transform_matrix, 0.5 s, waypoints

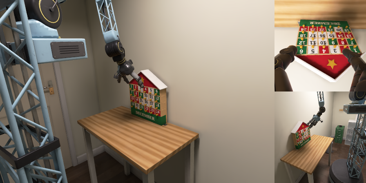R 605 -24 333, 54 -4 -84, 21 97 9, 118, tips 0 -72 176, 30 125 157, 0 70 178, -30 124 157. Camera -294 -697 562, 78 57 -25, 57 -82 -7
matrix: -0.815 0.211 0.539 0.605 0.227 0.973 -0.039 -0.024 -0.533 0.091 -0.841 0.333; gripper: 0.118; thumb: 0.000 -0.072 0.176; index: 0.030 0.125 0.157; middle: 0.000 0.070 0.178; ring: -0.030 0.124 0.157

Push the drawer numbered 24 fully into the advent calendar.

matrix: -0.836 0.248 0.490 0.593 0.238 0.968 -0.084 -0.012 -0.495 0.046 -0.868 0.383; gripper: 0.119
